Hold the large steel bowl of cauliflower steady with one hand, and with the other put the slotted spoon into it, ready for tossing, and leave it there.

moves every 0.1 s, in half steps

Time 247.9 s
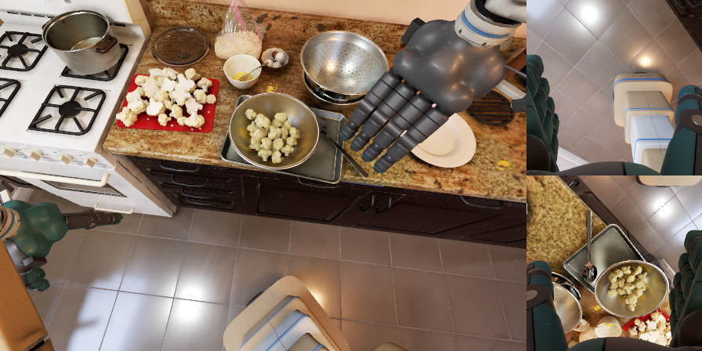C566 R568593322501600500422501438156t500404681i543593684m514593684r486593684l457593684e629494274 L394651275500600500579500562157t500597680i543407683m514407683r486407683l457407683e436603205

R505496493 L501496496t500499500i500501500m500501500r500501500l500501500
Rt500506500i500494500m500494500r500494500l500494500 L513496504504500497500t500494500i500506500m500506500r500506500l500506500
Rt500511500i500489500m500489500r500489500l500489500 L533496517509500490500t500488500i500512500m500512500r500512500l500512500
Rt500511500i500489500m500489500r500489500l500489500 L554498532512500486500t500489500i500512500m500512500r500512500l500512500
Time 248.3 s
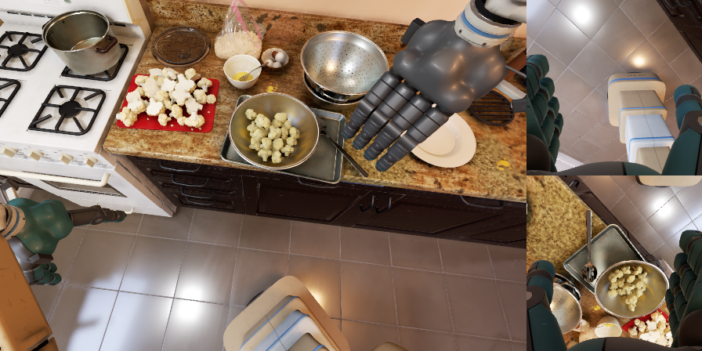C566 R568593322501600500422500438152t500409681i543587684m514587684r486587684l457587684e629494274 L397651277503600502578496562153t500591681i543413684m514413684r486413684l457413684e437603205

Rt500510499i500489500m500489500r500489500l500489500 L572498543515498481500t500490500i500511500m500511500r500511500l500511500
Rt500509499i500489500m500489500r500489500l500489500 L581498547517498479500t500490499i500511500m500511500r500511500l500511500
Rt500509499i500490499m500490499r500490499l500490499 L581496545519500479500t500490499i500511500m500511500r500511500l500511500
Rt500510499i500490499m500490499r500490499l500490499 L581496545519500479500t500490500i500511500m500511500r500511500l500511500
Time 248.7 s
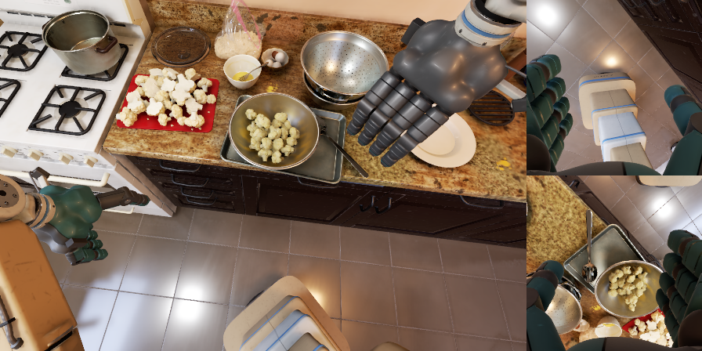C566 R568593322501600500422500438124t500422681i543572684m514572684r486572684l457572684e628494274 L416651290519597516576475560123t500577681i543429684m514429684r486429684l457429684e442606207

Rt500510500i500489500m500489500r500489500l500489500 L579498546519498479500t500489500i500511500m500511500r500511500l500511500
Rt500511500i500488500m500488500r500488500l500488500 L579498548519498479500t500489500i500511500m500511500r500511500l500511500
Rt500511500i500488500m500488500r500488500l500488500 L579498548519500479500t500489500i500511500m500511500r500511500l500511500
Rt500511500i500488500m500488500r500488500l500488500 L581498547518500477500t500489500i500511500m500511500r500511500l500511500
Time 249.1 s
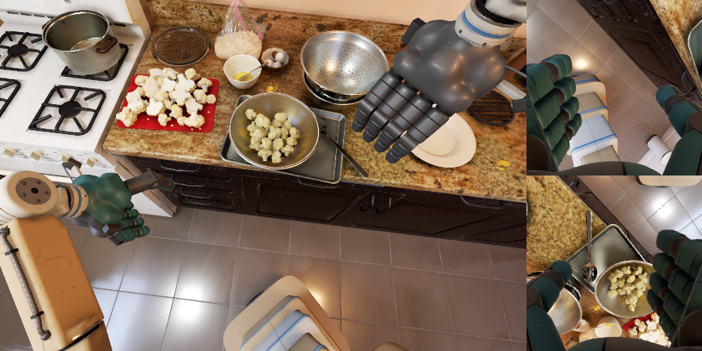C566 R568593322501600500422500438099t500433681i543558684m514558684r486558684l457558684e628494274 L434651301534589529569455556099t500566681i543442684m514442684r486442684l457442684e448609208

Rt500511500i500488500m500488500r500488500l500488500 L581498545518498477500t500489500i500511500m500511500r500511500l500511500
Rt500511500i500488500m500488500r500488500l500488500 L579498546519498479500t500489500i500512500m500512500r500512500l500512500
R503496493t500511500i500488500m500488500r500488500l500488500 L579498548519500479500t500489500i500512500m500512500r500512500l500512500
Rt500511500i500488500m500488500r500488500l500488500 L579498548519498479500t500489500i500512500m500512500r500512500l500512500
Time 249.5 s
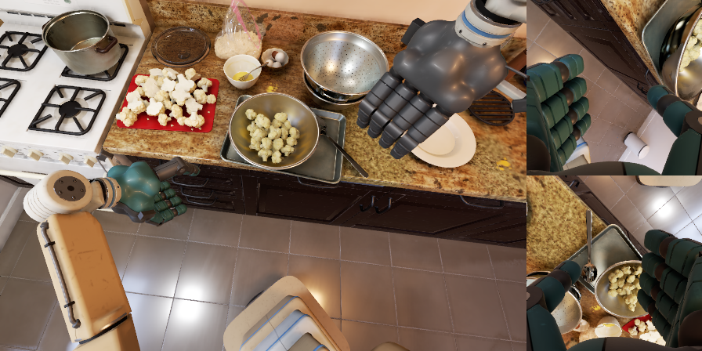C566 R568593322501600500422500438073t500445681i543544684m514544684r486544684l457544684e628494274 L453651313548578540560437550073t500555681i543456684m514456684r486456684l457456684e454612210

Rt500511500i500488500m500488500r500488500l500488500 L581500547519498479500t500489500i500512500m500512500r500512500l500512500
Rt500512500i500488500m500488500r500488500l500488500 L581500545519498479500t500488500i500506500m500506500r500506500l500506500
Rt500512500i500488500m500488500r500488500l500488500 L579498546519498481500t500488499i500505499m500505499r500505499l500505499
Rt500512500i500495500m500495500r500495500l500495500 L572498543517498481500t500499499i500502499m500502499r500502499l500502499
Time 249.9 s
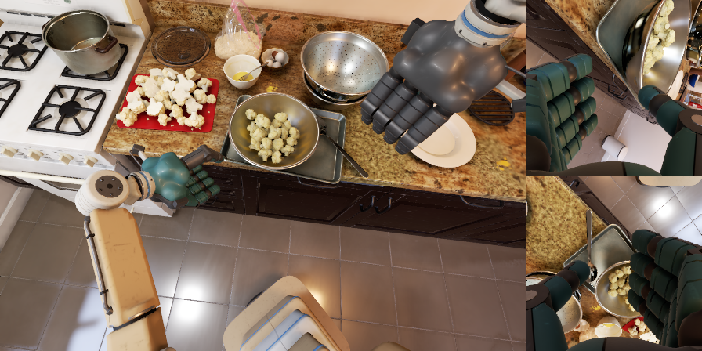C566 R568593322501600500422500438050t500455681i543531684m514531684r486531684l457531684e628494274 L469651323558565549550424542055t500545681i543464684m514464684r486464684l457464684e462614213

Rt500512500i500495500m500495500r500495500l500495500 L563498536515500483500t500493498i500505499m500505499r500505499l500505499
Rt500513500i500496500m500496500r500496500l500496500 L547498527512500488500t500497500i500501500m500501500r500501500l500501500
Rt500504499i500498500m500498500r500498500l500498500 L534498519509498490500t500495500
Rt500511496i500493498m500493498r500493498l500493498 L522498509t500496500
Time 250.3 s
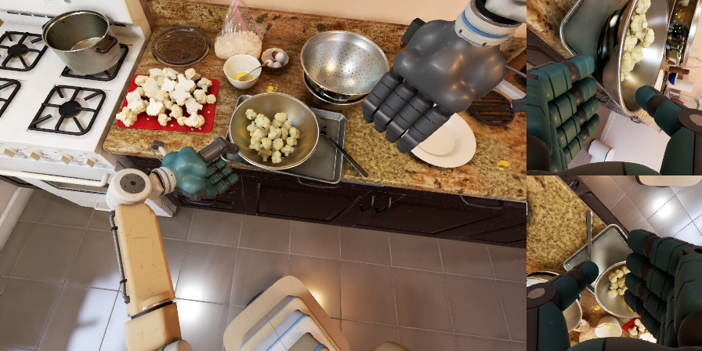C566 R568593322501600500422500438033t500467681i543526684m514526684r486526684l457526684e628493274 L481652331564553555540415535048t500540680i543467683m514467683r486467683l457467683e467613215

Rt500505500i500499500m500499500r500499500l500499500 Lt500494499i500502500m500502500r500502500l500502500
Rt500507498i500498499m500498499r500498499l500498499 Lt500487497i500506499m500506499r500506499l500506499
Rt500513497i500496499m500496499r500496499l500496499 Lt500499500i500501500m500501500r500501500l500501500
Rt500499500i500501500m500501500r500501500l500501500 Li500498500m500498500r500498500l500498500
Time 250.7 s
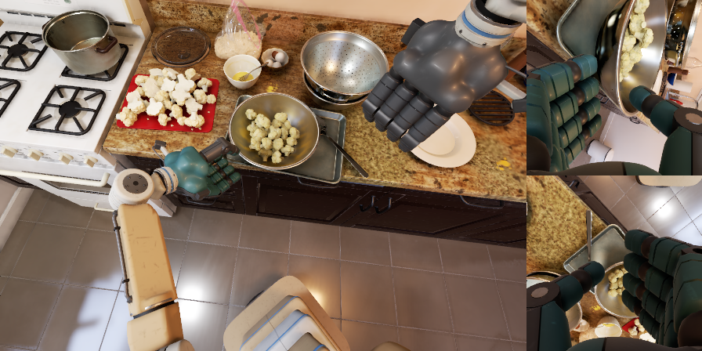C566 R568593322501600500422500438020t500476678i543522682m514522682r486522682l457522682e628494274 L481652331564553555540415535038t500533679i543470683m514470683r486470683l457470683e467613215

R503496495t500503500i500499500m500499500r500499500l500499500 Lt500504502
R504494499502500502500t500496502i500503501m500503501r500503501l500503501
R506490509503500504500 L501496496
R509488517503500506500
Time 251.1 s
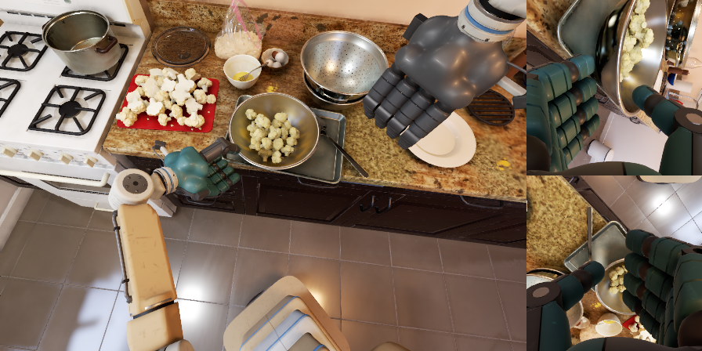C566 R568593324499600501422500438024t500474680i543524683m514524683r486524683l457524683e629495274 L481652331564553555540415535044t500537680i543467683m514467683r486467683l457467683e467613215

R510486527503498506500
R514484534505498507500
R517482542506500509500
R524484547506502511500
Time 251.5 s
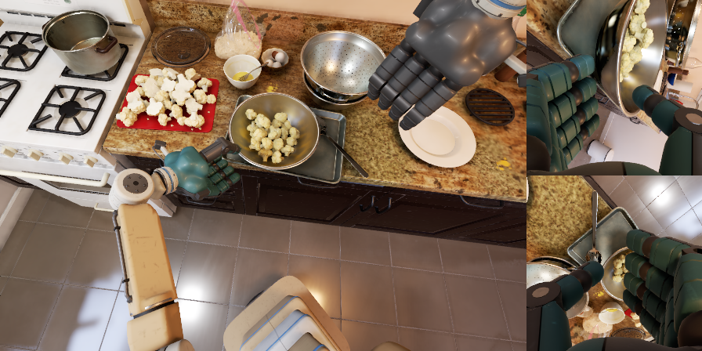C566 R571590334492600504422496437025t500473680i543524683m514524683r486524683l457524683e635502276 L481652331564553555540415535045t500537681i543467683m514467683r486467683l457467683e467613215

R529486552506502511500
R535490555506502513500
R541494554506502513500
R549504553504502512500
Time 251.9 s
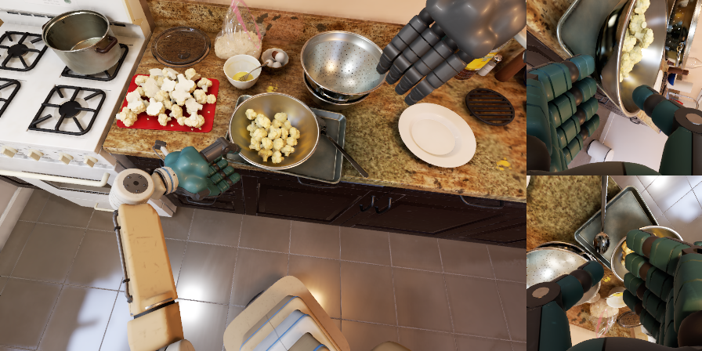C566 R577589349481598507422490438025t500473680i543524683m514524683r486524683l457524683e644517280 L481652332564553555540416535045t500537681i543467683m514467683r486467683l457467683e467613215

R555516552502504512500e521560515
R557526547502506512500e525580516
R557540539500506512500
R556552531496506511500
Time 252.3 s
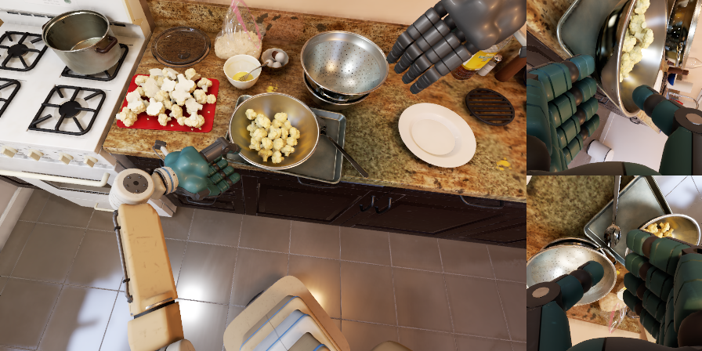C566 R589597362472596507422481441025t500473680i543524683m514524683r486524683l457524683e649531283 L481652331564553555540415535045t500537681i543467683m514467683r486467683l457467683e467613215

R553566524493506509500
R543580515491504510500
R532590507487504510500
R520596499486502511500
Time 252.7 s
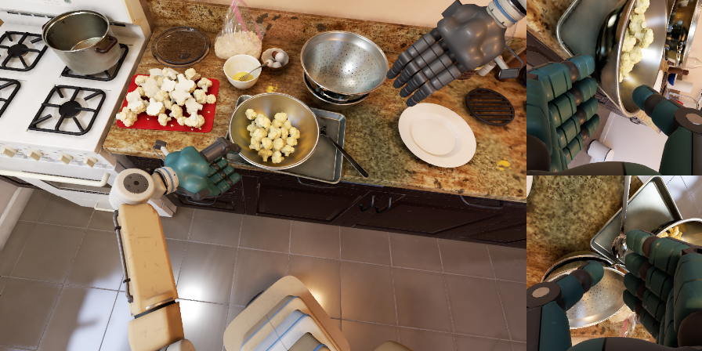C566 R597615366463593499422469446025t500473680i543524683m514524683r486524683l457524683e650554287 L481652332564554555540416535045t500537681i543467683m514467683r486467683l457467683e467613215

R509600490485500509500
R499602480483500509500
R489600471481498507500
R482594466481496507500
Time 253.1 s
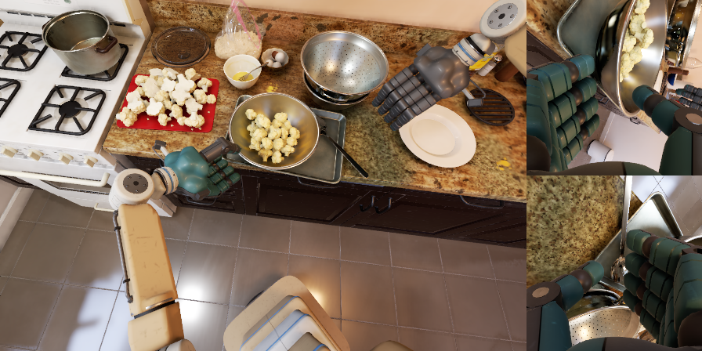C566 R597638363457589485425456450025t500473680i543524683m514524683r486524683l457524683e644575289 L481652331564553555540416535045t500537681i543467683m514467683r486467683l457467683e467613215

R478588463481496507500
R475580460483496507500
R471570458485496507500
R473558460487496504500
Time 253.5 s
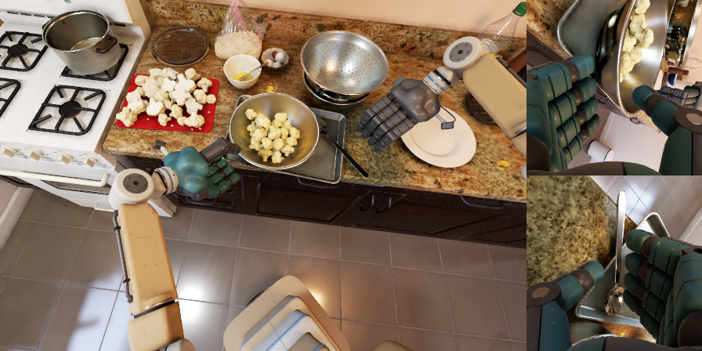C566 R591656355452583472430445454025t500473680i543524683m514524683r486524683l457524683e636590290 L481652331564553555540416535045t500537681i543467683m514467683r486467683l457467683e467613215

R474546466488494504500
R477536469490496504500
R484524474492498501500
R491512483496498501500
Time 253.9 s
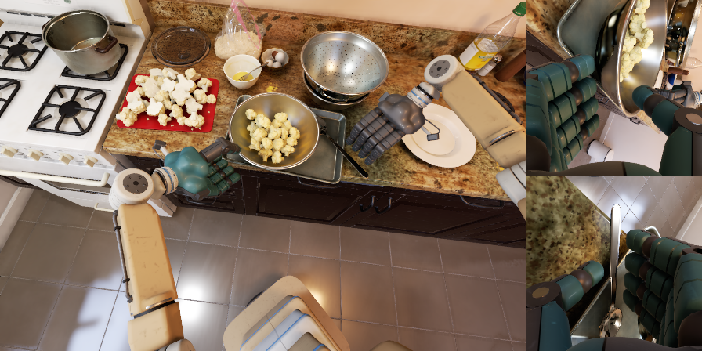C566 R587664350451580465433440457025t500473680i543524683m514524683r486524683l457524683e630597290 L481652332564553555540415535045t500537681i543467683m514467683r486467683l457467683e467613215

R496502490
hold
hold
R496504490500502500500 L507506503502500500500
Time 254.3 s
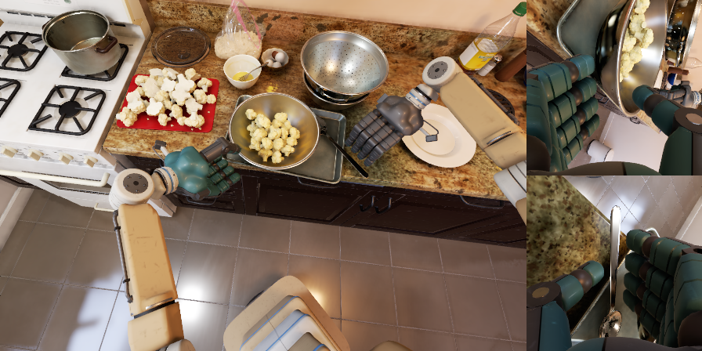C566 R586665349451580464433440456025t500473680i543524683m514524683r486524683l457524683e629598290 L481652331564553555540415535045t500537681i543467683m514467683r486467683l457467683e467613215

R491514483 L514516512
R489520482500502500500 L519522515
R487520482 L519520517
R487518482 L521518515500500500500
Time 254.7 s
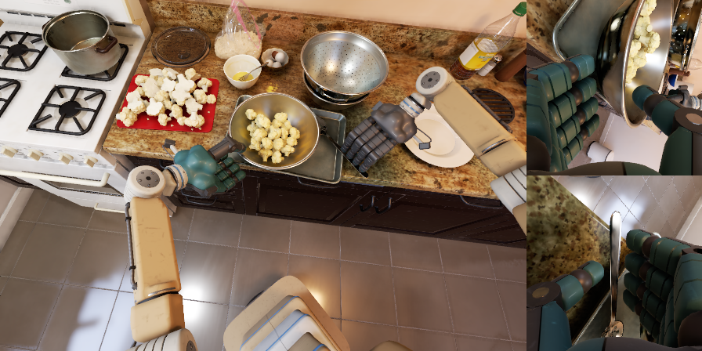C566 R584670346451580465432440458025t500473680i543524683m514524683r486524683l457524683e630601288 L485657336565553555540415534045t500537681i543467683m514467683r486467683l457467683e467608220

R489514486 L518512509
R492508489 L513506504
R494504491 L510500498
R497500492
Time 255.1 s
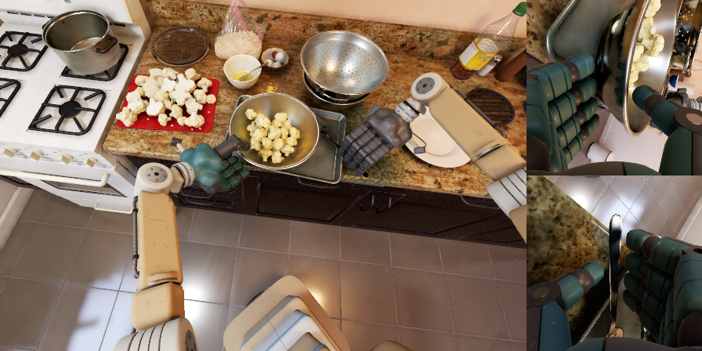C566 R582673344451580465433440458025t500473680i543524683m514524683r486524683l457524683e629603286 L488660339565553555540415534045t500537681i543467683m514467683r486467683l457467683e467603224

L503494491
hold
hold
Rt500502500i500498500m500498500r500498500l500498500 L505494491t500497500i500502501m500502501r500502501l500502501
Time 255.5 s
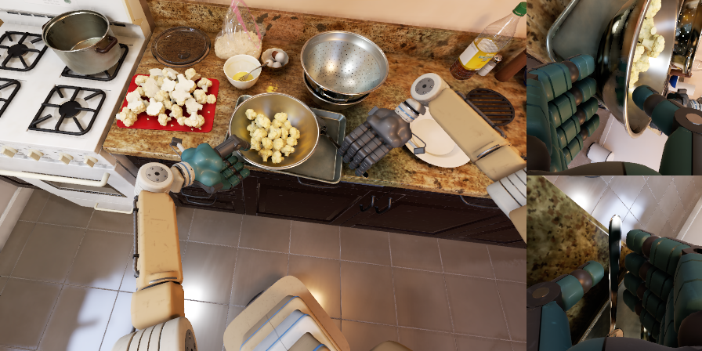C566 R582673344451580465433440458025t500473680i543524683m514524683r486524683l457524683e629603286 L488660339564553555540415534045t500537681i543467683m514467683r486467683l457467683e467602224

Rt500504500i500496500m500496500r500496500l500496500 Lt500495500i500504501m500504501r500504501l500504501
Ri500496500m500496500r500496500l500496500 L507494491t500494500i500504500m500504500r500504500l500504500
Rt500504500i500496500m500496500r500496500l500496500 Lt500495500i500506500m500506500r500506500l500506500
Rt500504500i500496500m500496500r500496500l500496500 L505492491t500495500i500506500m500506500r500506500l500506500
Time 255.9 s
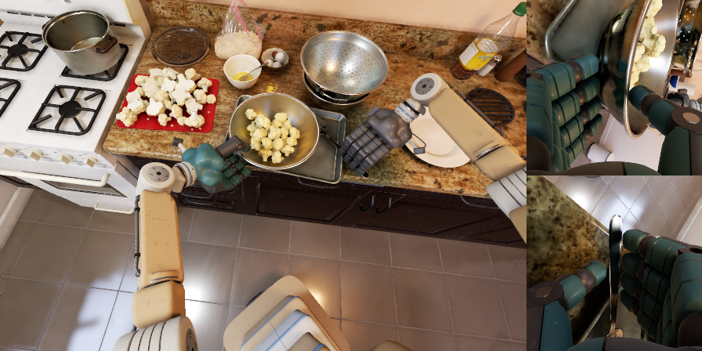C566 R582673344451580465433440458018t500476680i543520683m514520683r486520683l457520683e629603286 L488661339564553555540415534035t500532681i543471684m514471684r486471684l457471684e468602225

Rt500504500i500496500m500496500r500496500l500496500 L505492491t500495500i500505500m500505500r500505500l500505500
Rt500504500i500496500m500496500r500496500l500496500 L505494491t500495500i500505500m500505500r500505500l500505500
Rt500504500i500496500m500496500r500496500l500496500 L505494491t500495500i500505500m500505500r500505500l500505500
Rt500504500i500496500m500496500r500496500l500496500 Lt500495500i500505500m500505500r500505500l500505500
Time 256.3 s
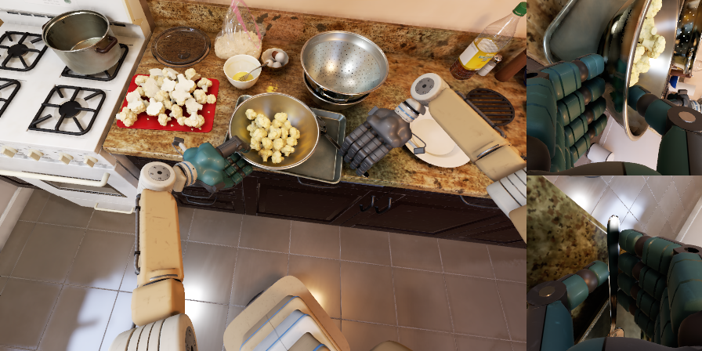C566 R582673344451580465433440458009t500480680i543515683m514515683r486515683l457515683e629603286 L489661340564553555540415534022t500527680i543479684m514479684r486479684l457479684e468600226

Rt500499500i500501500m500501500r500495500l500495500 L504492489t500495500i500505500m500505500r500505500l500505500
Rt500499500i500500499m500500499r500500499l500500499 L506494489t500495500i500505500m500505500r500505500l500505500
Rt500504498i500499499m500499499r500499499l500499499 Lt500500499i500505500m500505500r500505500l500505500
Rt500509497i500497499m500497499r500497499l500497499 Lt500501500i500505500m500505500r500505500l500505500
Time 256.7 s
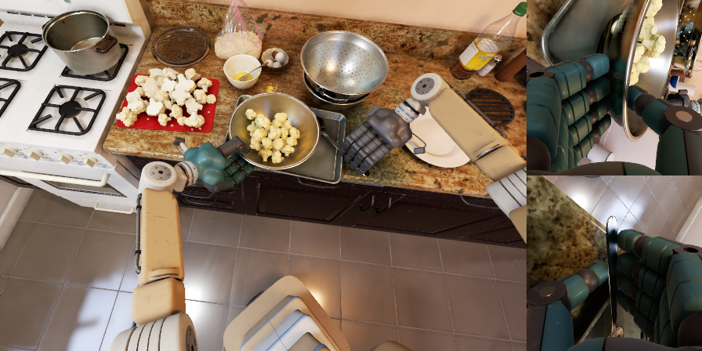C566 R582673344451580465433440457008t500481680i543514683m514514683r486514683l457514683e629603286 L489661340564553555540415534014t500524680i543484684m514484684r486484684l457484684e468600226

Rt500512496i500496499m500496499r500496499l500496499 Li500505500m500505500r500500499l500505500
Ri500496499m500496499r500496499l500496499 Li500506500m500506500r500499500l500506500
Rr500496499l500496499 Li500506500m500501500l500506500
Ri500496499m500496499r500496499l500496499
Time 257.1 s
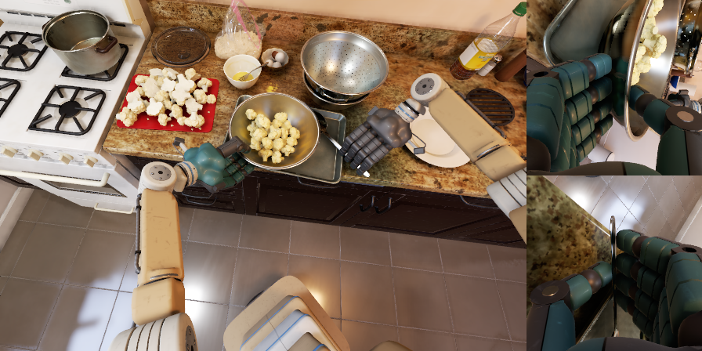C566 R582673344451580465433439457001t500486678i543513683m514513683r486513683l457513683e629603286 L489661340564553555540415534014t500526681i543487684m514487684r486486684l457487684e468600226

Lt500496499i500502499m500502499r500502499l500502499
R501496496500502498500r500496499l500496499 Lt500492497i500504498m500504498r500504498l500504498
Lt500488495i500506497m500506497r500506497l500506497
R505492491500502500500t500513495i500494498m500494498r500493498l500493498 L504490489502500498500t500488496
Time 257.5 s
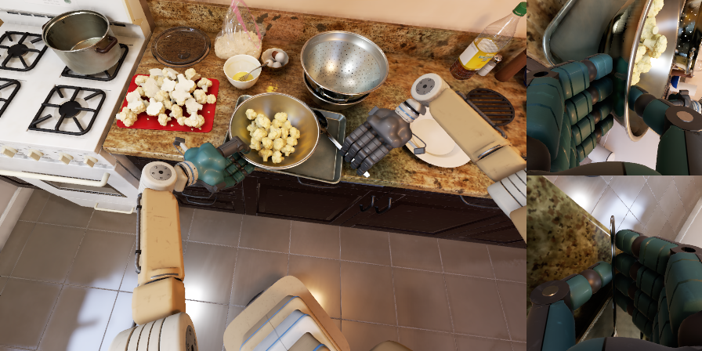C566 R582673344451580465433440457000t500486679i543512683m514512683r486512683l457512683e629603286 L489662340564553555541415535011t500524680i543487684m514487684r486487684l457487684e468600226

R515482479497502507500t500520490i500491496m500490496r500490496l500490496
R527470465494504513500t500520490i500491496
R535460454493508517500t500519490i500490496m500490496r500490496l500490496
R533448444491510522500
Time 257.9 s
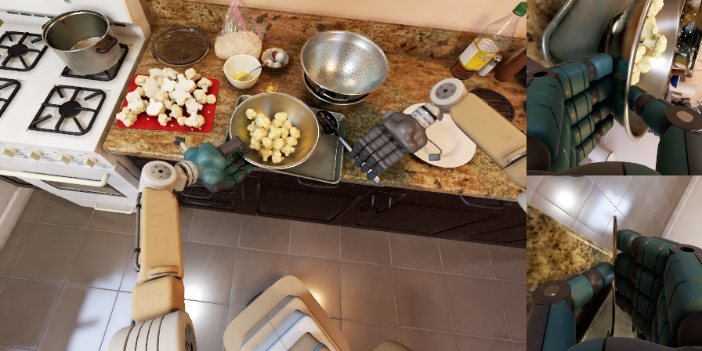C566 R588667336441573464438431463000t500488677i543510682m514510682r486510682l457510682e639599281 L489662340565553555541415534010t500523680i543487683m514487683r486487683l457487683e468599226

R528438435488512528500t500518491
R513430431487514531500
R495428434488516528500
R476430439488518528500
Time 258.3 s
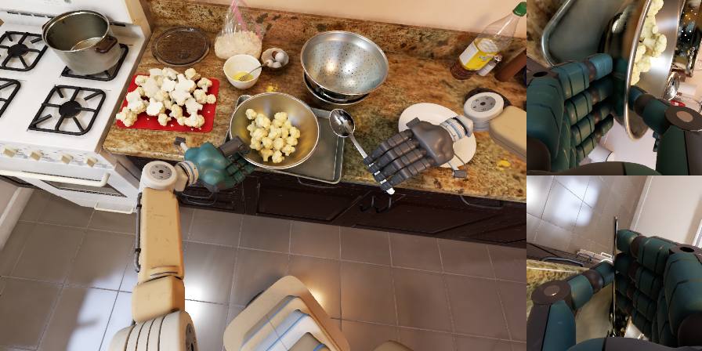C566 R588652322424556466450417477000t500488678i543510682m514510682r486510682l457510682e656586270 L490662340565553555541415534010t500523680i543487683m514487683r486487683l457487683e468599227

R459434446488520526500
R443438453490522524500
R430442459489524522500
R419450467491526520500
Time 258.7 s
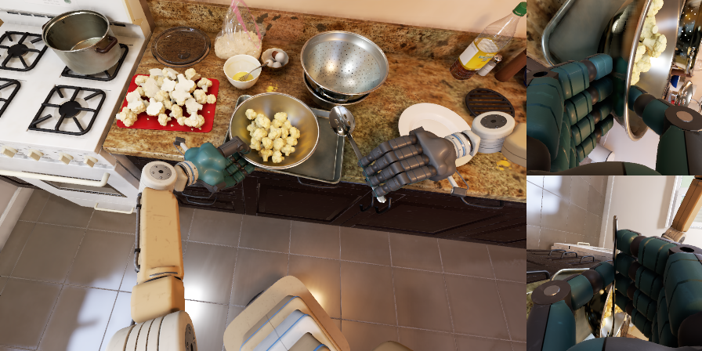C566 R575640313411540477461408492000t500488678i543510682m514510682r486510682l457510682e664574263 L489661340564553555541415534010t500523680i543487683m514487683r486487683l457487683e467598227

R412456472491526520500
R407464479493528517500
R405474487492528515500
R404482494492530513500
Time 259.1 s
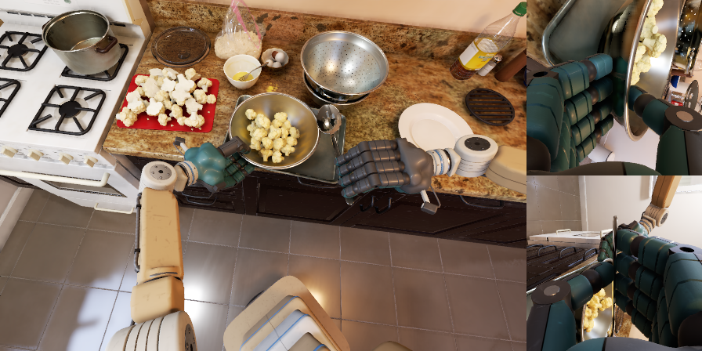C566 R554635310404528494471404506000t500488678i543510682m514510682r486510682l457510682e666576258 L489662340564553555541415534010t500523680i543487683m514487683r486487683l457487683e468599227

R403490500494530511500
R403498504494530511500t500518492i500490495m500489495
R404506510493530509500
R407512515493532509500
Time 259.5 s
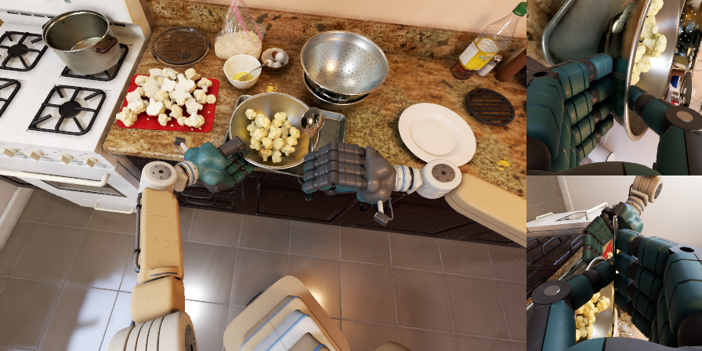C566 R533636313403521515481403518000t500488678i543510682m514510682r486510682l457510682e658602248 L489661340564553555541415535010t500523680i543487683m514487683r486487683l457487683e468599227

R411520523495532509500
R423526523495530507500
R440524518494524503500
R463516512496514501500
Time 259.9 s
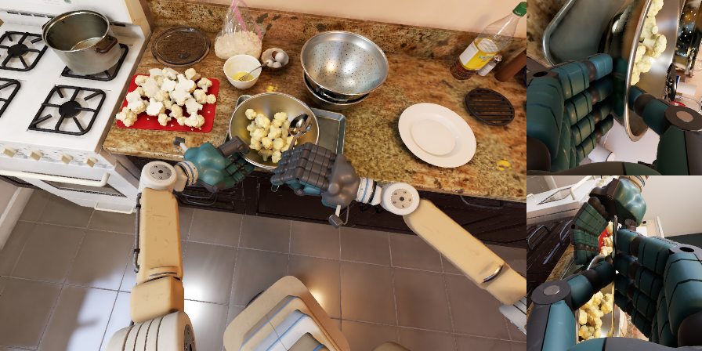C566 R518642318407518533491404526000t500488678i543510682m514510682r486510682l457510682e637627235 L489661340564553555541415534010t500523680i543487683m514487683r486487683l457487683e468599227

R485506505500506500500
hold
R500496498
hold
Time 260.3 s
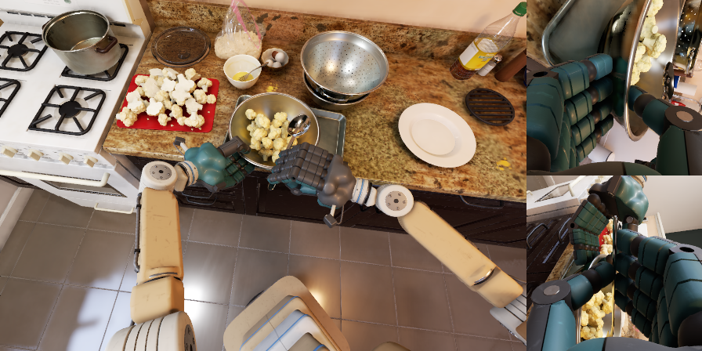C566 R518643319408518534491404526000t500488678i543510682m514510682r486510682l457510682e634629234 L489661340564553555541415534010t500523680i543487683m514487683r486487683l457487683e468599227

Rt500517492i500489495
R497496496
R499494494
R499492494
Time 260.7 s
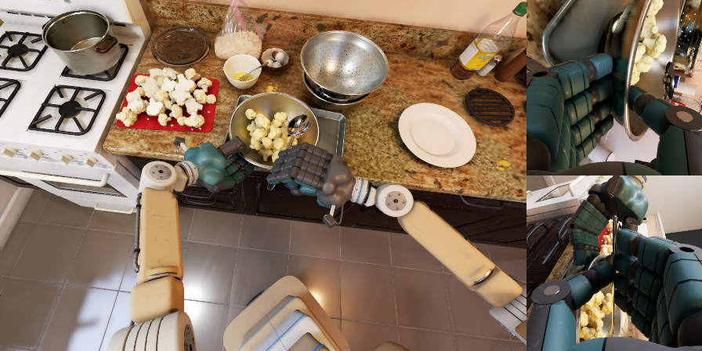C566 R517643318408518534491404526000t500488678i543510682m514510682r486510682l457510682e634629234 L489661340564553555541415534010t500523680i543487683m514487683r486487683l457487683e468598227

hold
hold
R497508496
R497522496498498502500
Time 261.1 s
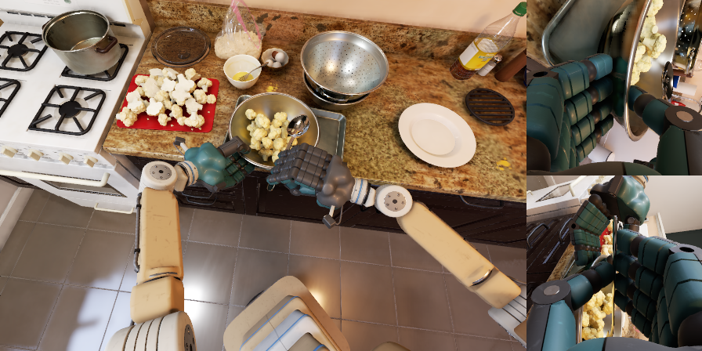C566 R517644318408518534491404526000t500488678i543510682m514510682r486510682l457510682e633630233 L489661340564553555541415534010t500523680i543487683m514487683r486487683l457487683e468598227

R498528498
R498528498498498500500
R497524496498498500500
R499520496t500516493i500488494m500488494
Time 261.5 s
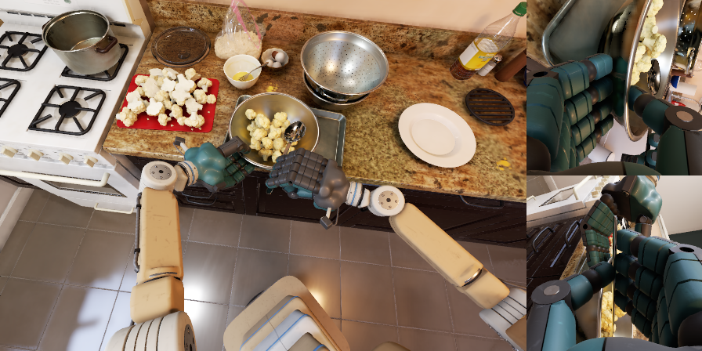C566 R516651318407517532492404528000t500488678i543510682m514510682r486510682l457510682e630632232 L489661340564553555541415534010t500523680i543487683m514487683r486487683l457487683e468598227

R500514498500500500500
R500508498
hold
hold
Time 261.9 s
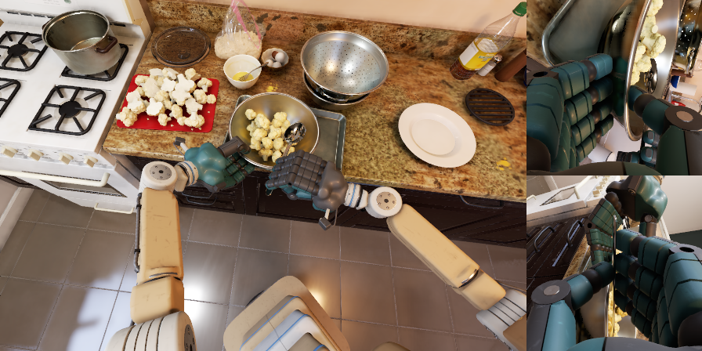C566 R516653319407517532492404527000t500488678i543510682m514510682r486510682l457510682e629633232 L489661340564553555541415534010t500523680i543487683m514487683r486487683l457487683e468598227

hold
R499498496498498500500t500512495i500491496m500491496r500493497l500493497
Rt500504498i500497498m500497498r500498499l500498499
Rt500499500i500501500m500501500r500501500l500501500
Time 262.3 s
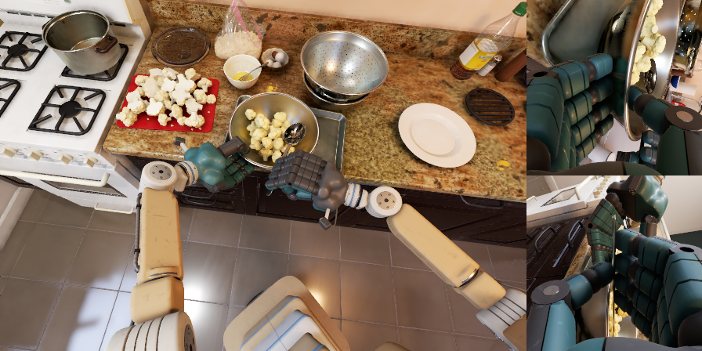C566 R517653318407517532492404528000t500487678i543511682m514511682r486511682l457511682e629633232 L489661340564553555541415534010t500523680i543487683m514487683r486487683l457487683e468598227

Rt500499500i500501500m500501500r500501500l500501500
Rt500499500i500502500m500502500r500502500l500502500
Rt500498500i500502500m500502500r500502500l500502500
Rt500494500i500507500m500507500r500507500l500507500
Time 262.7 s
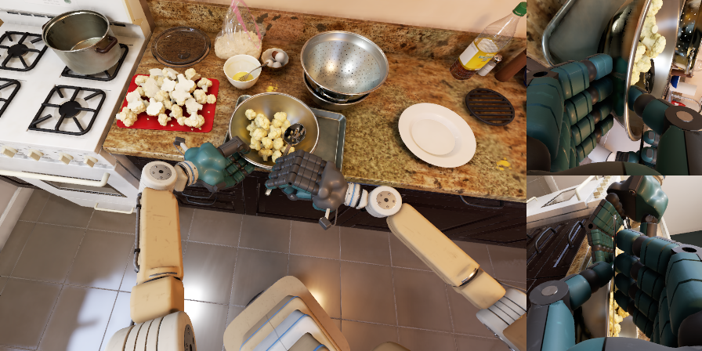C566 R516653318407517532492404528003t500484678i543513683m514513683r486513683l457513683e629633232 L489661340564553555541415534010t500523680i543487683m514487683r486487683l457487683e468598227

Rt500485501i500513501m500513501r500513501l500513501
Rt500485502i500512501m500512501r500512501l500512501
Rt500490501i500509500m500509500r500509500l500509500
Ri500504500m500504500r500504500l500504500
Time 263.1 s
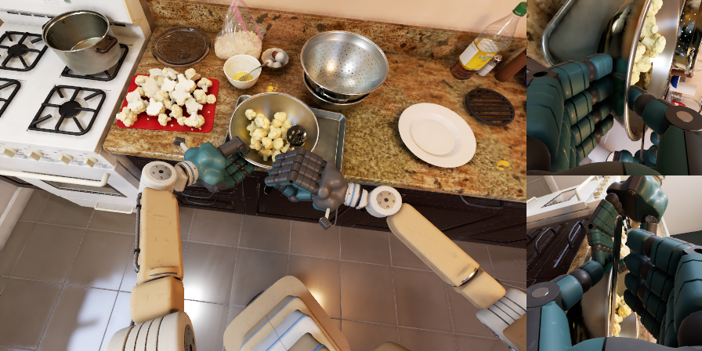C566 R516653318407517532492404528028t500472680i543526683m514526683r486526683l457526683e629632232 L489661340564553555541415534010t500523680i543487683m514487683r486487683l457487683e468598227

Rt500497501
hold
hold
R507494493t500495500i500505500m500505500r500505500l500505500 Lt500495498i500503499m500503499r500503499l500503499
R516492487 Lt500501500i500499500m500499500r500499500l500499500
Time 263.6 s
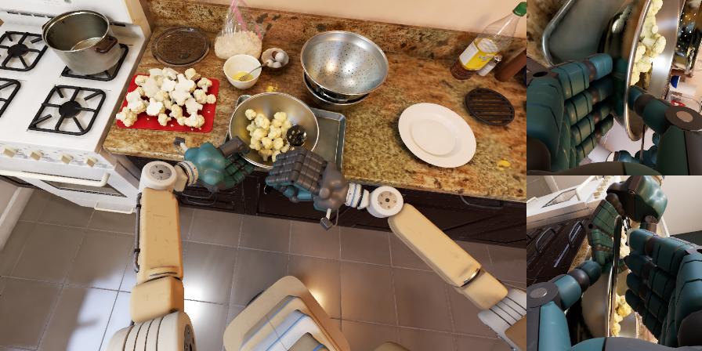C566 R517653318407517531492404528032t500469680i543528683m514528683r486528683l457528683e630632232 L489661340564553555541415534010t500523680i543487683m514487683r486487683l457487683e468598227

R528490483
R533488478 Lt500501500i500498500m500498500r500498500l500498500
R532486474 Lt500502500i500498500m500498500r500498500l500498500
R527484469 L502494489t500503500i500498500m500498500r500498500l500498500
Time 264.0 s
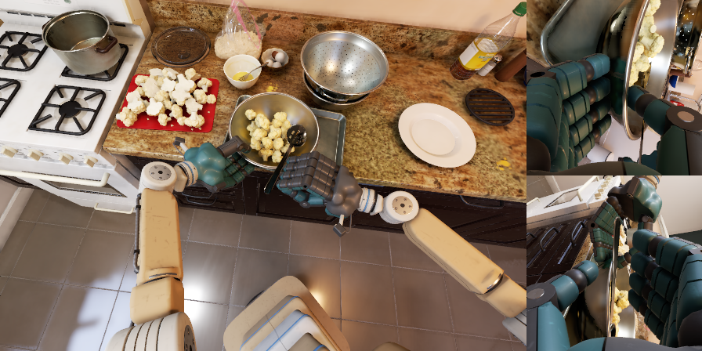C566 R525650313407517531492404528040t500466680i543531683m514531683r486531683l457531683e637628229 L490661340565552555540415534016t500526680i543484684m514484684r486484684l457484684e468599227

R523484466 Lt500510500i500489500m500490499r500490499l500489500
R516484465 L500492488t500514500i500484500m500483500r500483499l500484500
R514482461 L493488483t500515500i500483500m500483500r500480499l500483500
R512482462 L484480474t500510500i500488500m500488500r500487500l500488500
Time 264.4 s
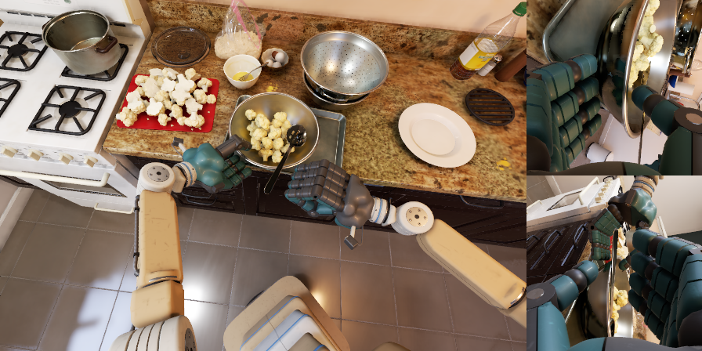C566 R529647306407517532492404528040t500466680i543531683m514531683r486531683l457531683e643624223 L488660339565552555540415534045t500538680i543468684m514468684r486468684l457468684e468601225

R509484468 L474468466t500504500r500494500
R506488477 L465460459t500501500
R504494487 L459448458t500499500
L461442460
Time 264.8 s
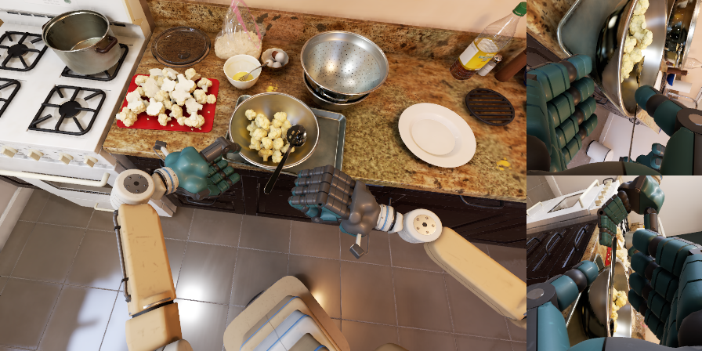C566 R530646302407517532492404528040t500466680i543531683m514531683r486531683l457531683e646621219 L480651331564553556540415534051t500540680i543464684m514464684r486464684l457464684e467612216

L468448469
R500496498 L478462475500502500500
L489478486
hold
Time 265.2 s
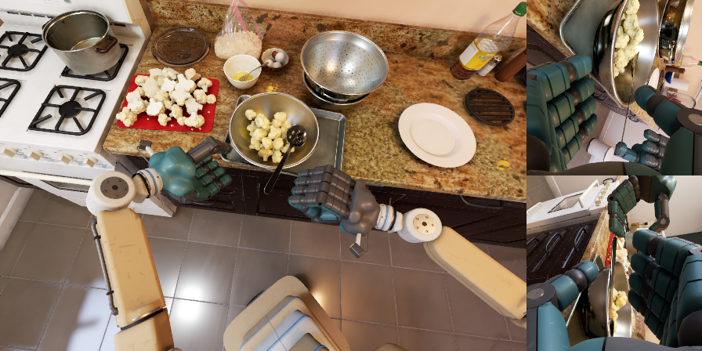C566 R530646302407517531492404528040t500466680i543531683m514531683r486531683l457531683e646621220 L476645327564553555540415534050t500540680i543464684m514464684r486464684l457464684e464614213

hold
hold
hold
L501492494
L501490492
